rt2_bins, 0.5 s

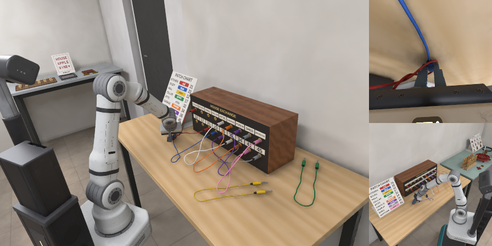R 590 19 18, 49 30 -82, -51 86 1, 13. Base. Camera -424 -698 682, 77 48 -43, 48 -87 -11

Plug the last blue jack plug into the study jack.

0 127 128 161 127 128 128 240 128 128 128
